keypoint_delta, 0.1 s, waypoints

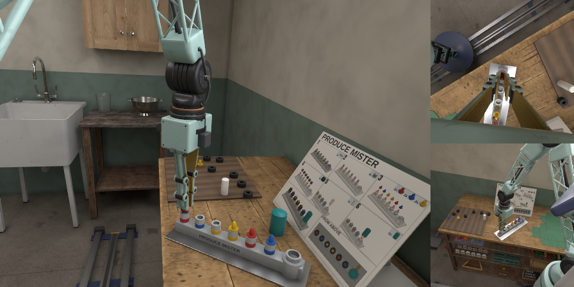R -58 409 685, 0 100 0, 45 0 89, 11. Base. Camera 1374, 2 33 94, 100 -6 0

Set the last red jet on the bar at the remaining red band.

R500508499502501506498501498 B500500500
